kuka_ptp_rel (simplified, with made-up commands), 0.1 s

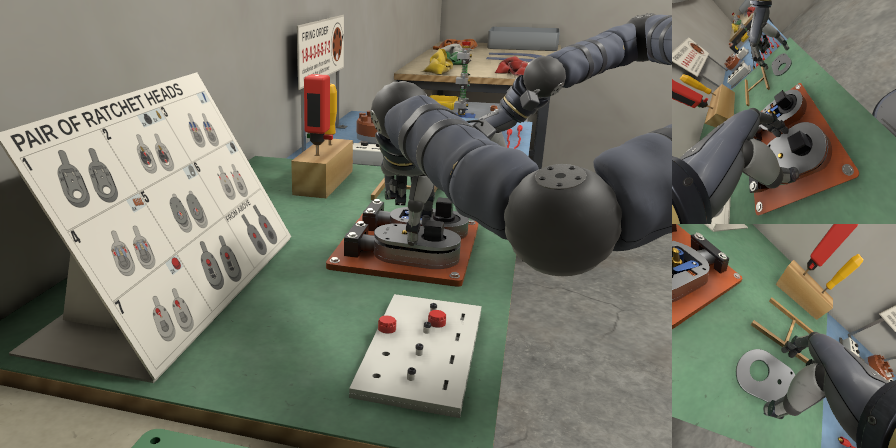R joints 80 77 -94 131 44 -63 67, 459 -287 39, 1 0 -100, 100 -1 1, 84, tips 15 -2 124, 24 96 126, 6 97 125, -10 40 66, -22 39 60. L joints 71 37 -72 96 96 -66 -35, 513 58 59, 0 -1 -100, -5 100 -1, 58, tips 13 -14 125, 24 -85 126, 7 -88 126, -10 -42 56, -22 -42 51. Torso joints 682. Base. Camera 366 967 422, 27 -89 -37, -96 -29 0

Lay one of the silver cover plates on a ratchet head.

R: GRIP(83.7)
L: PTP_REL {A1 -0.12, A2 -0.06, A3 -0.04, A4 -0.12, A5 -0.07, A6 0.09, A7 -0.11}
L: GRIP(43.5)
